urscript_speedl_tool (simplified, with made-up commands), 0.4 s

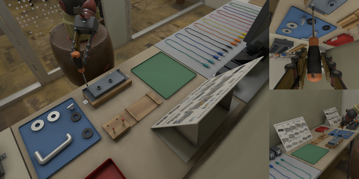R -236 441 532, -16 54 -82, 98 0 -19, 32. Base. Camera 1479, -1 77 63, 100 1 0

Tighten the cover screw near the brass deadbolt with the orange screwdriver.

speedl(in_tool([0.021, 0.001, 0.012, -0.06, 0.00, -0.04]), a=5)
rq_move(212)
set_base([0.000, 0.000, 0.000])
